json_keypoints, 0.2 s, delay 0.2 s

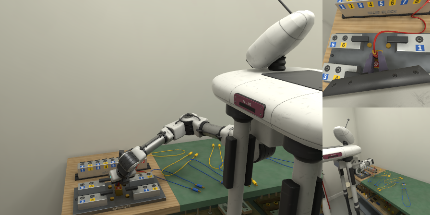R 561 503 73, 62 17 -77, 27 -96 1, 13. Base. Camera -588 589 774, 93 -24 -29, -26 -96 -2
{"arm": {"points": [486.0, 482.5, 164.6, 556.1, 518.4, 72.7, 564.9, 487.1, 72.8]}, "base": [0.0, 0.0, 0.000]}

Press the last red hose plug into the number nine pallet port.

{"arm": {"points": [486.1, 482.5, 165.8, 554.2, 524.7, 73.6, 566.5, 480.8, 73.9]}, "base": [0.0, -0.3, 0.000]}
